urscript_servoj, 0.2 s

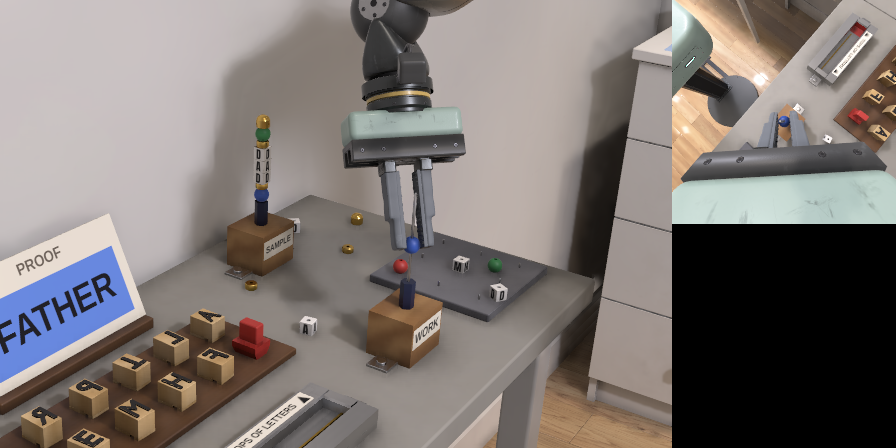R joints 6 30 21 100 16 70 51, 467 166 125, -39 35 -85, 71 71 -3, 16. Torso joints 448. Camera 11 1036 572, 48 -77 -41, -84 -55 5
servoj([0.1134, 0.5315, 0.3740, 1.7480, 0.2783, 1.2248, 0.8978])
rq_move(218)
set_torso([0.448])

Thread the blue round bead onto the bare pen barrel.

servoj([0.1158, 0.5625, 0.3773, 1.7667, 0.2703, 1.1754, 0.8888])
rq_move(225)
